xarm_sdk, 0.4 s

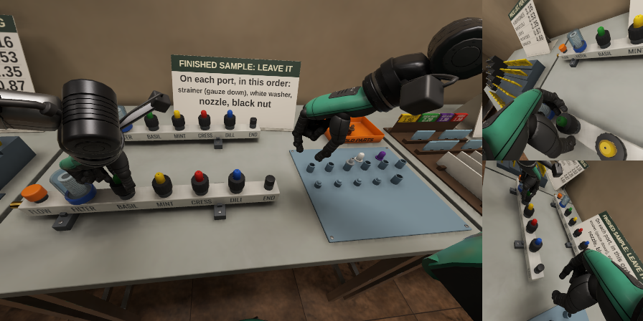R 368 -260 172, 0 0 -100, 82 57 0, 13, tips 15 27 124, 15 66 126, 7 43 74, -10 40 66, -22 39 59. L 462 115 94, 0 -1 -100, -78 -63 1, 46, tips 15 -17 124, 24 -77 125, 6 -78 125, -10 -41 61, -21 -40 56. Base. Head -19 36. Camera 149 -29 408, 67 -26 -69, -32 -95 5
right.set_servo_cartesian([368.0, -259.5, 171.5, -179.9, -0.2, 124.9])
right.set_gripper_position(114)
right.move_thumb(15.2, 27.0, 124.3)
right.move_index(14.9, 66.2, 125.7)
right.move_middle(6.7, 43.4, 73.7)
right.move_ring(-10.1, 40.1, 65.8)
right.move_little(-21.8, 39.3, 59.4)
left.set_servo_cartesian([462.3, 114.8, 94.1, 179.4, -0.5, -51.0])
left.set_gripper_position(407)
left.move_thumb(15.5, -16.7, 124.1)
left.move_index(23.9, -77.0, 125.3)
left.move_middle(6.1, -78.2, 124.7)
left.move_ring(-9.9, -41.1, 61.3)
left.move_little(-21.5, -39.7, 55.6)
base.move(0.0, 0.0, 0.0)
head.move(-18.9, 35.5)

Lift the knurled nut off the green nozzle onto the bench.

right.set_servo_cartesian([368.0, -259.3, 171.5, -179.9, -0.2, 124.9])
right.set_gripper_position(118)
right.move_thumb(15.1, 27.0, 124.3)
right.move_index(14.9, 65.7, 125.7)
right.move_middle(6.6, 43.5, 73.9)
right.move_ring(-10.2, 40.4, 65.8)
right.move_little(-21.6, 39.5, 59.2)
left.set_servo_cartesian([460.9, 113.3, 94.0, 179.5, -1.2, -99.0])
left.set_gripper_position(386)
left.move_thumb(15.4, -17.7, 124.0)
left.move_index(23.4, -76.2, 125.3)
left.move_middle(6.1, -76.8, 124.7)
left.move_ring(-9.9, -40.9, 64.3)
left.move_little(-21.4, -39.5, 58.8)
base.move(-0.1, 0.0, 0.0)
